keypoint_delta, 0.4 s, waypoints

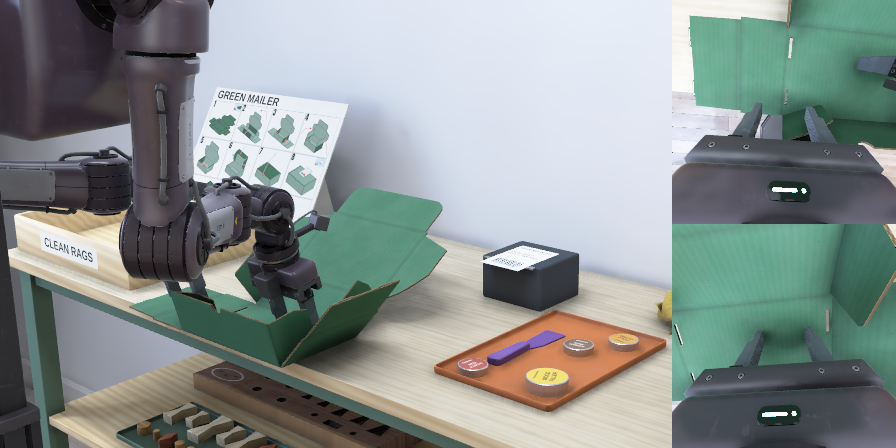R -82 614 1599, 18 97 17, 70 0 -71, 59. L -258 571 1653, 21 96 20, 71 -1 -71, 62. Base. Camera 631, -1 27 96, 100 4 0

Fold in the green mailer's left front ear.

R498512498496500502503500496 L504514480491502498502499497 B500500500
